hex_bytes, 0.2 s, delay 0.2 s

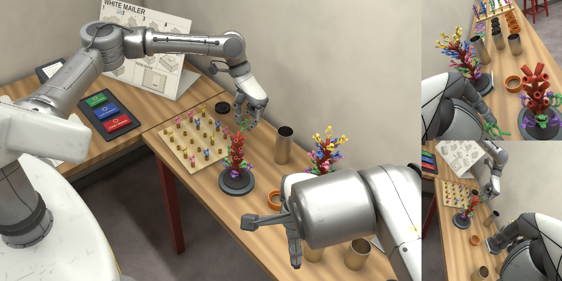R 113 572 363, 0 100 0, 10 0 99, 104, tips 9 -10 133, 25 112 135, 7 113 135, -11 113 131. L 74 798 864, -21 97 -10, -81 -11 57, 7, tips 16 -35 134, 17 -69 135, 7 -48 70, -11 -45 63. Base. Camera 960, -2 71 71, 100 3 0

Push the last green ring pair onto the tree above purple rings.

7FD7FD80180080080000080080080080080080080080080080080080088A6F78858588259FBFFF800800800800800800800800800800800800800800800
